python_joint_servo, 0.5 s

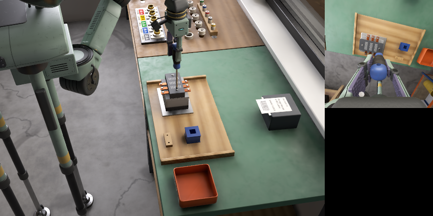R joints -50 123 56 104 48 109 105, 565 -103 273, 1 0 -100, 5 -100 0, 31. Torso joints 600. Base. Camera 219 -1094 1012, 20 69 -69, 96 -30 -1
arm.servo_j([-0.875, 2.144, 0.978, 1.819, 0.832, 1.897, 1.838])
arm.gripper.move(0.031)
torso.move(0.600)
base.move(0.000, 0.000, 0.000)

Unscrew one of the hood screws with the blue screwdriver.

arm.servo_j([-0.884, 2.179, 1.004, 1.815, 0.809, 1.869, 0.629])
arm.gripper.move(0.022)
